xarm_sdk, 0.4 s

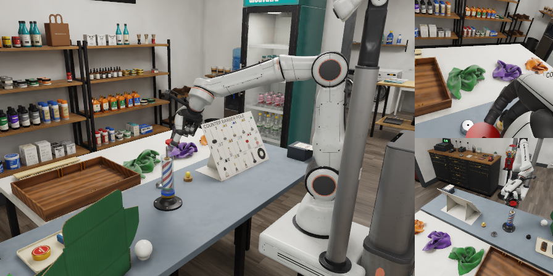R 631 153 279, 26 27 -93, 72 -70 -1, 33, tips 23 30 161, 22 103 162, 9 64 89, -14 61 79, -31 59 72. Base. Camera -293 992 714, 63 -71 -32, -75 -66 1
arm.set_servo_cartesian([631.0, 153.2, 279.3, -179.5, -22.0, 45.5])
arm.set_gripper_position(204)
arm.move_thumb(22.6, 29.5, 161.2)
arm.move_index(22.5, 102.8, 162.2)
arm.move_middle(9.2, 64.2, 89.2)
arm.move_ring(-14.0, 61.0, 79.1)
arm.move_little(-31.1, 59.2, 72.4)
base.move(0.0, 0.0, 0.0)

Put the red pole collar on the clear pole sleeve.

arm.set_servo_cartesian([649.8, 168.6, 275.3, -179.3, -22.7, 45.4])
arm.set_gripper_position(109)
arm.move_thumb(24.2, 42.5, 158.2)
arm.move_index(24.1, 90.4, 158.9)
arm.move_middle(9.2, 63.9, 89.1)
arm.move_ring(-14.3, 60.7, 79.0)
arm.move_little(-30.5, 59.2, 72.5)
